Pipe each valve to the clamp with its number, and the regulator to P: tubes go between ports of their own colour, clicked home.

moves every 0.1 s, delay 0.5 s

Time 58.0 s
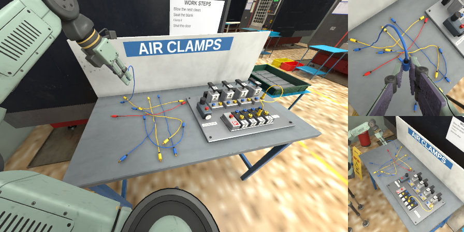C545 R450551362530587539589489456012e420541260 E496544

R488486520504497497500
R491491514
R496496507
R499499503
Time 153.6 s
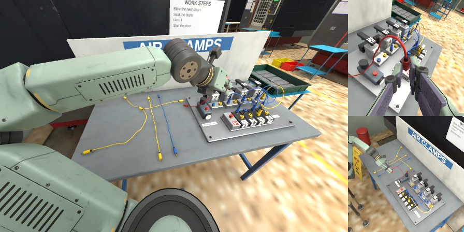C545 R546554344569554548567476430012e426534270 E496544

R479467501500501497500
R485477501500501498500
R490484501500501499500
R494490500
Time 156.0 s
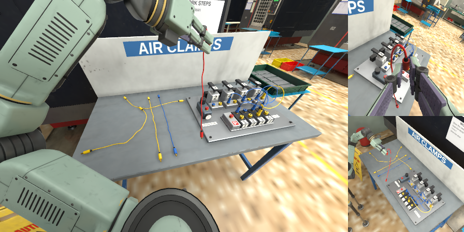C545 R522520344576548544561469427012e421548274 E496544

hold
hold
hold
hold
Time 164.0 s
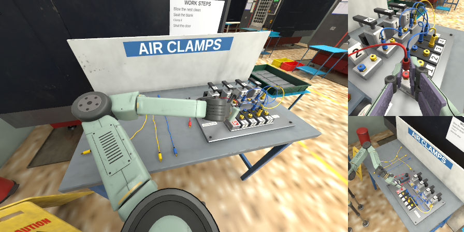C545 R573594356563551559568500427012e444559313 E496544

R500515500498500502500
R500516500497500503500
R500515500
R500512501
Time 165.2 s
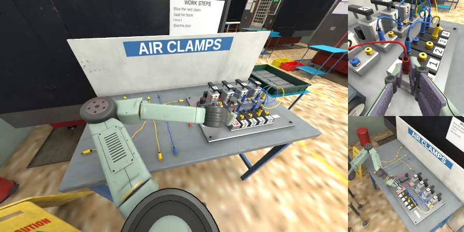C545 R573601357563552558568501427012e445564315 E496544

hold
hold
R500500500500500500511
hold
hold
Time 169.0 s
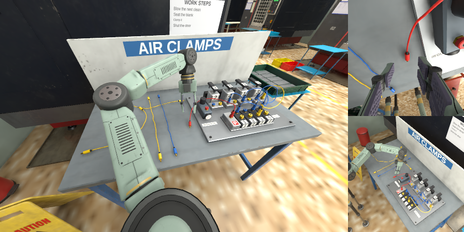C545 R521600365510593464598485487044e455555320 E496544

R501509498
R500506500
R499504500500500500476
R500502500
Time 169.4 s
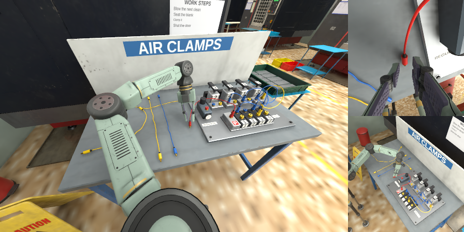C545 R522611360518591463596476487024e449563318 E496544

hold
hold
hold
hold
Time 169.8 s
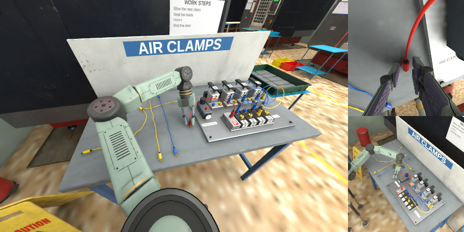C545 R522616359518591462596476487024e448565317 E496544

R500499500
R500495500
R500489500
R500483500
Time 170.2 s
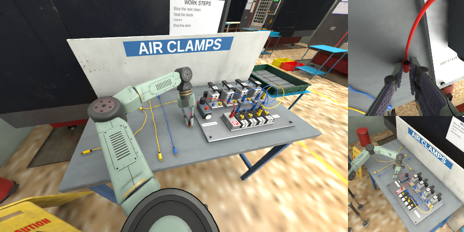C545 R522616359518591462596476487013e448566317 E496544

R500481500
R500487500
R500495500
hold
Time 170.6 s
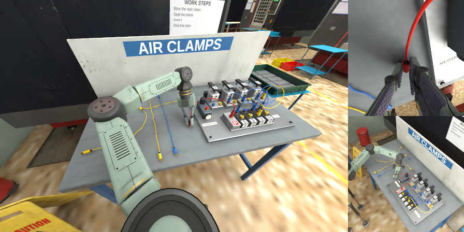C545 R522615359518591462596475487012e448565317 E496544

hold
R500487502509500502500
R500472504518501504500
R501456505526502507500
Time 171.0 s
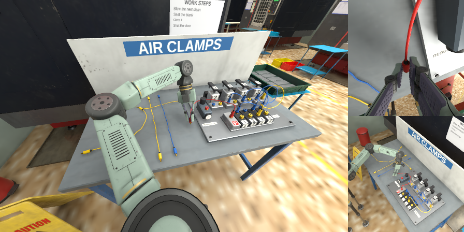C545 R522609359518591463596476487012e449562317 E496544

R502449505530502508500
R504443506531505507500e496467481
R505441506530508505500e496481486
R507438507526514502500
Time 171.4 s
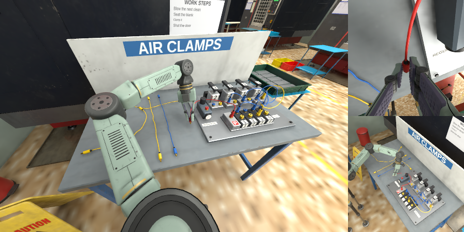C545 R522607359517593466596477486012e448560316 E496544

R508436506521519500500
R511436505518522499500e501497499
R515438503519523499500e503504505
R521447496521522500500e501502502
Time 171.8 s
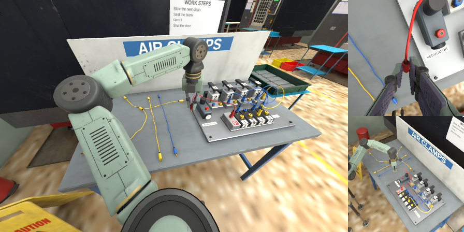C545 R523586362506600507597496476012e446543308 E496544

R526459488525520500500
R529480481529517499500
R528504480531512497500
R524530489526503492500e482526498
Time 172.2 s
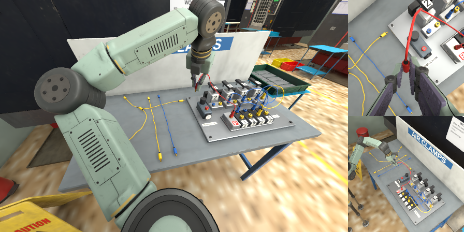C545 R527559364511592538588509453012e445538304 E496544

R520548501518495486500e488531506
R513555517506491482500e494536513
R505553527496490480500
R499546527489493482500
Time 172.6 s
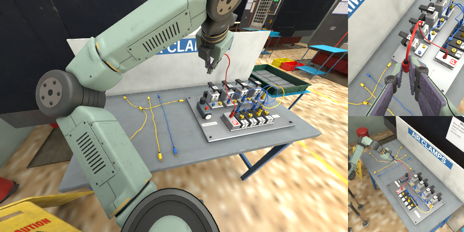C545 R537541360525573563572530437012e444538303 E496544

R496537522486497486500
R496529514488499491500
R498521507492500495500
R499512502495500498500
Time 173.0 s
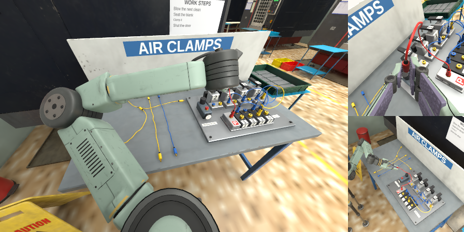C545 R545558360532548582580533450012e438550304 E496544

R500504500498500499500
R500500500
hold
hold
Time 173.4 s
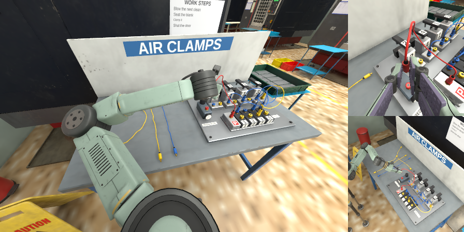C545 R545574369538553576587507452012e436567307 E496544

hold
R500508499501500500500
R499517498502500500500
R498521498502500500500
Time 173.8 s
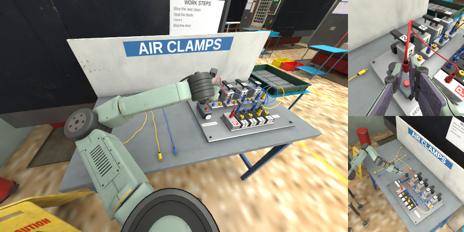C545 R545578369539556573587503451012e436569307 E496544

R498521497
R499522498
R500521499
R501517501
R502513502
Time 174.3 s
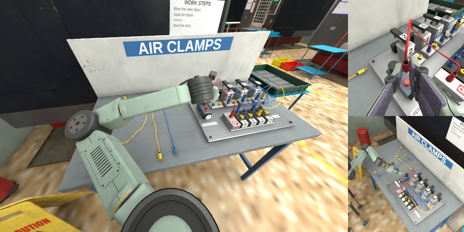C545 R544581369539555574587504451012e435572307 E496544

R502509503
R501507503
R500508501
R500511500499500500500
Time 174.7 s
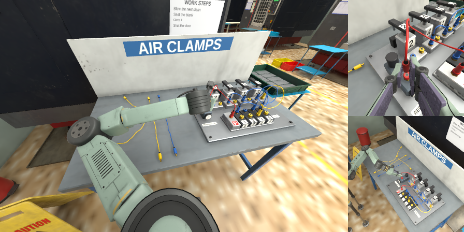C545 R544590368539554575587504451012e434578306 E496544

R500516500498500501500e501502500
R500517500496500502500
R500517501
R500512501
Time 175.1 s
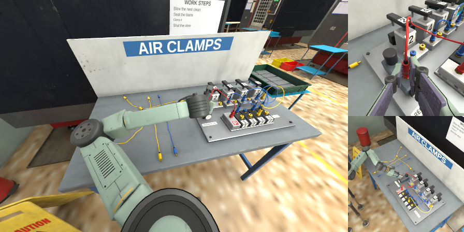C545 R545594369539554575587504451012e434580306 E496544

R500504501498500501500
R500498500500500501500
R500496500
hold
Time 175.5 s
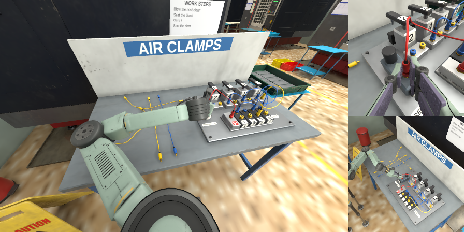C545 R545597370539554575587504451013e434582306 E496544

hold
R499496500501500499500
R500500500500500500500
hold
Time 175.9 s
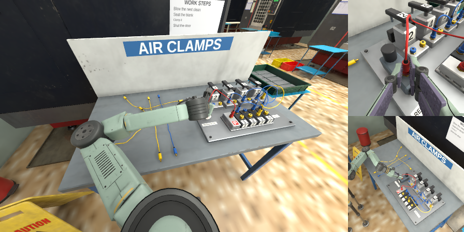C545 R545597369539554574587504451012e434582306 E496544

hold
hold
hold
hold
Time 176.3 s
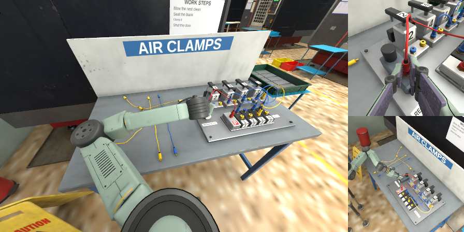C545 R545597369539555574587504451012e434581306 E496544

hold
hold
R500500500500500500510
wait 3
R499498498
R494488489501500499500
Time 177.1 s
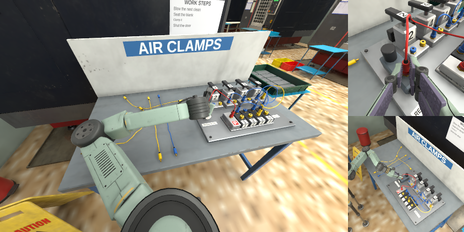C545 R545597369539555574587504451012e434581306 E496544

R488476479
R483468469
R480466467
R477467484
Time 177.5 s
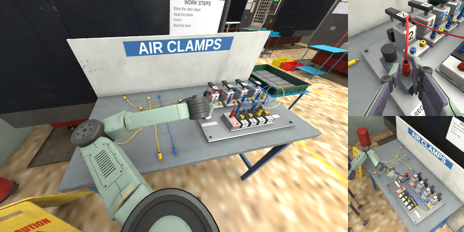C545 R545597369539555574587504451023e434581306 E496544

R475470506500501503500
R469481525501505513500
R464491534501510524500
R465499535501514531500
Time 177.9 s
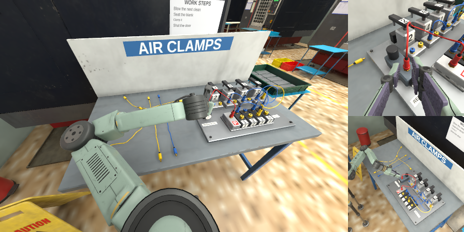C545 R540588361539554574587504451022e430577301 E496544

R470502532500517533500
R474504528499519532500
R476505526499519531500
R477505525498521531500
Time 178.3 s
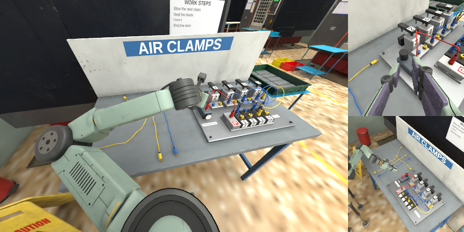C545 R529577361537557574585511449023e424571293 E496544

R479506524497522530500
R479507524495523529500
R480507524494523528522
R480507524494525527500
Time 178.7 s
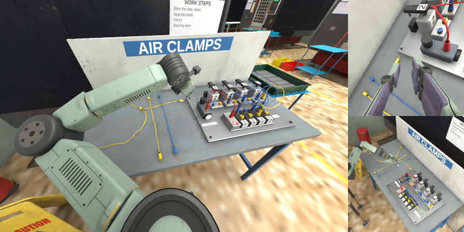C545 R516577375524571566557544431023e426559292 E496544

R479507524493526526500
R479508524492526524500
R479509524492527523500
R478511526491528522500
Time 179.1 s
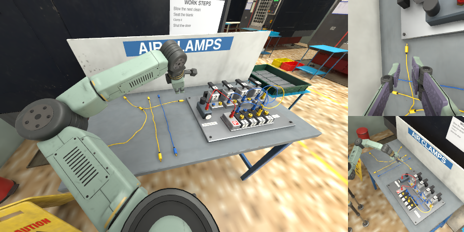C545 R506580385510582556510555417023e431551296 E496544

R476513527490529522500
R474515529490530520500
R473517530490530519500
R475520528491527515500
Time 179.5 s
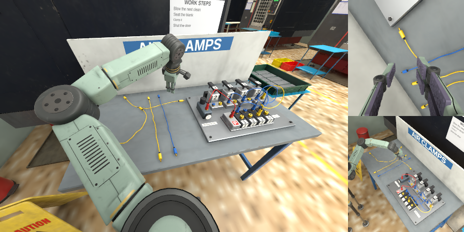C545 R497583396496589545460540418044e439547303 E496544

R478522524492523513500
R484523517495516509500
R492520509497510506500
R497511504499506503500
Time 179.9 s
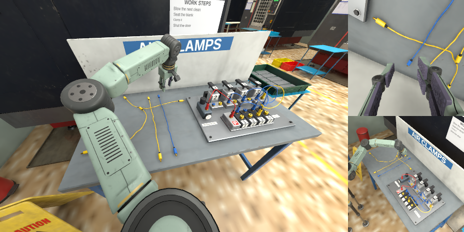C545 R487588407485592535421510440044e447547311 E496544

hold
R500500500
hold
R499502501501499501479
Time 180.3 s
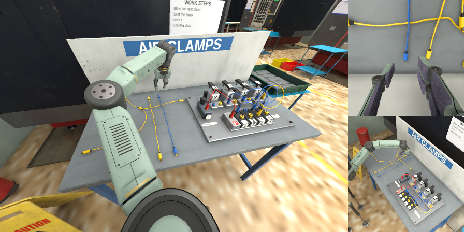C545 R478597417479593529406489469045e453552317 E496544

R497508507505499504500
R496516513509500507500
R495524515512501509500
R495527513511502508500
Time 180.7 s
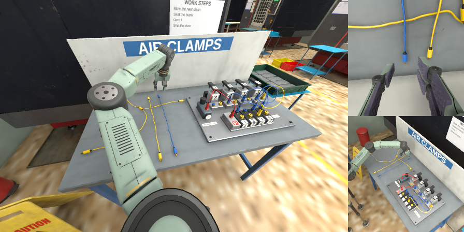C545 R477600418478593530404486474045e453553318 E496544

R496524508507502505500
R497520505
R498514503
R499510502
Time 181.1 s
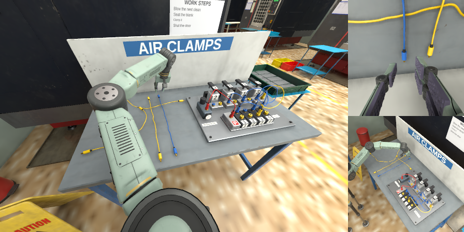C545 R476603421473589536406482472031e453554318 E496544

R499505501
R500503500500500500476
hold
hold
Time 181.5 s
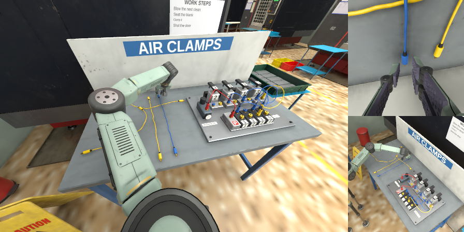C545 R474613425467583545407477472024e451558318 E496544

hold
hold
hold
hold
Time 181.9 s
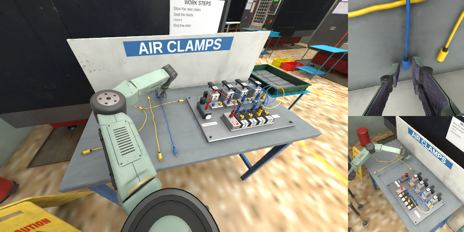C545 R474616425467583545407477472024e451560318 E496544

hold
R500499500
R500495500
R500489500
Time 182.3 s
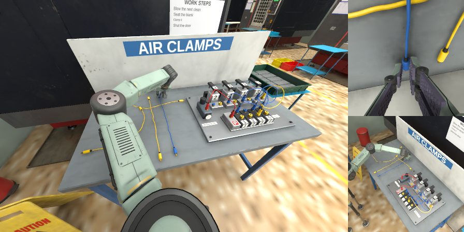C545 R474616425467583545407477472013e451560318 E496544

R500482500e500496499
R500480500
R499488500
hold
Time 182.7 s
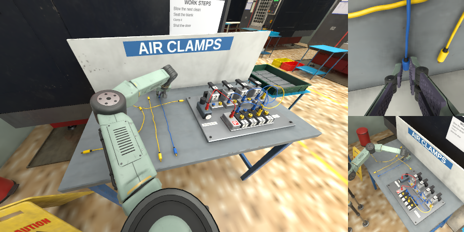C545 R474616425467583545407477472012e451560318 E496544

hold
R500499499500499499500
R501490496499492496500
R501479493497484493500
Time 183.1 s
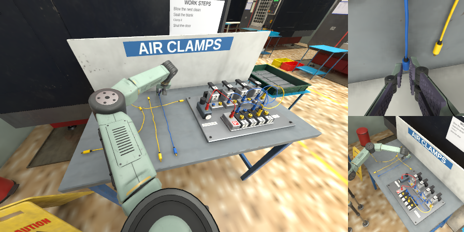C545 R474610425467583545407478472012e451558318 E496544

R503468488495476490500
R504461483493471487500
R504459481493468486500
R505461479493467486500
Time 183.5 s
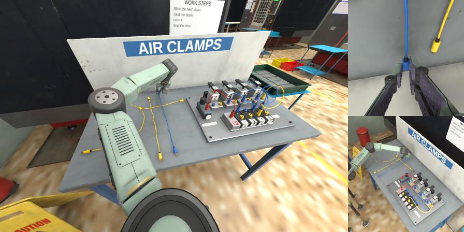C545 R474609425467583545407478472012e451558318 E496544

R506465478494468486500
R506467477495467486500
R505472477495467486500
R506475476496467486500
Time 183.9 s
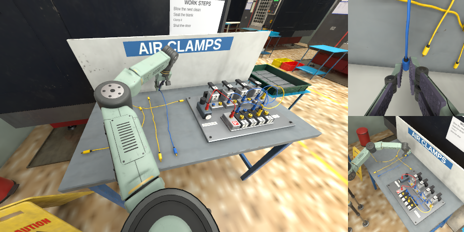C545 R475597420467590529418488444012e458552320 E496544

R507479476497468487500
R507481475497468487500
R509484473497467486500
R510486472497467486500
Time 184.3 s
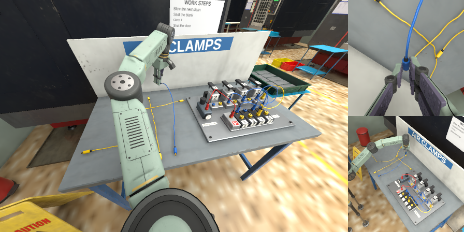C545 R477581411479597508451497413012e466547322 E496544

R512488472497467486500
R514489473497467486500
R517490472498467485500
R520490472499467484500
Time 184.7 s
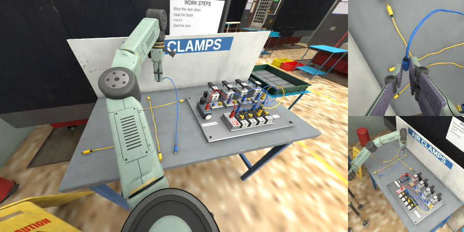C545 R480572401498600498497498400012e463543320 E496544

R525492474502469483500
R531494475504469482500
R536497477507470481500
R540499481509472481500
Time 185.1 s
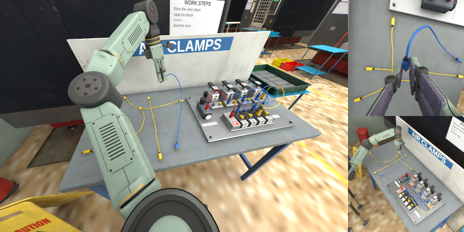C545 R485566389519598499543491410012e450543311 E496544

R544501484511472481500
R547501486512472482500
R553501486513474486500e497487483
R559501486513477491500e512481504
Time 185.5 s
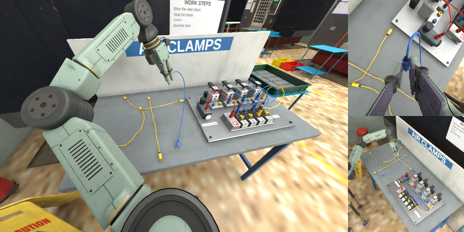C545 R496562378538591515576478439012e434546297 E496544

R564500488513480497500e528478529
R565499490512482503500e546480553
R564498492511482505500e562486566
R565499494511482506500e579483564
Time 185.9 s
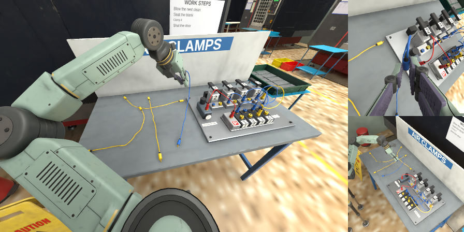C545 R514562371547575547588463471012e425546282 E496544

R562500496509484506500e587473545
R559501497507486507500e590471529
R559503498504486508500e594484525
R561506501501487509500e597501523
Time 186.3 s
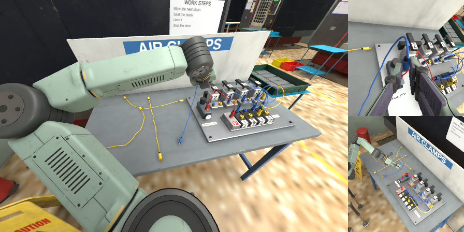C545 R539562366532562571592463492012e436538293 E496544

R561511503500488511500e596522523
R560518504499489513500e596530514
R551527504498491514500e583527503
R533533504499494512500
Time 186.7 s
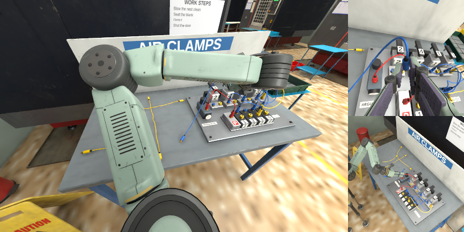C545 R566562365507554584595471510012e471528314 E496544

R515533503499497509500
R505528502
R501519501
hold
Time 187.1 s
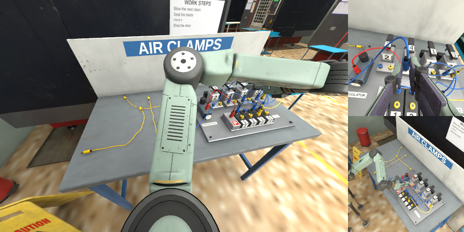C545 R592566366483553583595486529012e513534323 E496544

R499502501
hold
hold
R500506504500500501500
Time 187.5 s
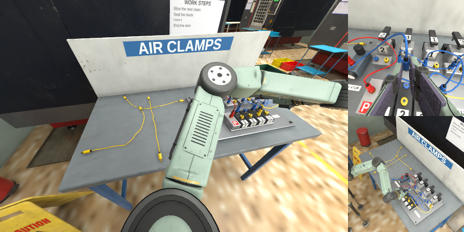C545 R601579367470551581594499535012e529542323 E496544

R499512508
R499518506
R499521502
R501520498
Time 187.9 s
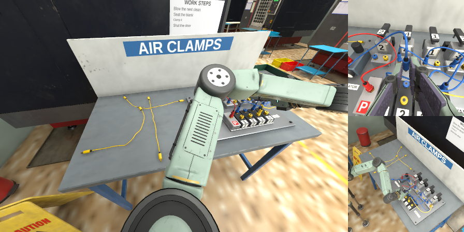C545 R601581367471551581594499535012e529543323 E496544

R502517495
R502514494
R502513494
R501511496
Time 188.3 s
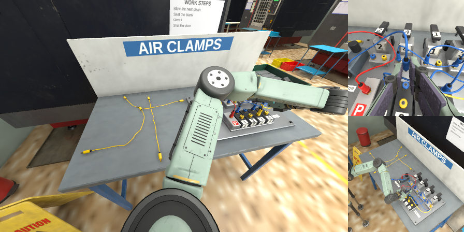C545 R601585369470551581594500535012e529545324 E496544

R500511498
R500509501
R500508502
R500508501
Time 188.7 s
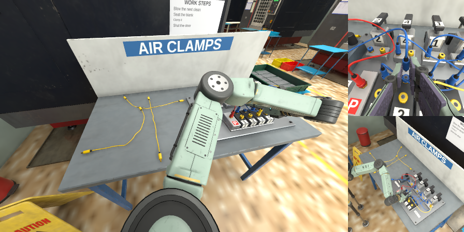C545 R601593368470551581594500534012e530548325 E496544

R500510500499500499500
R500514500498500499500
R500516500497500499500
R500515501
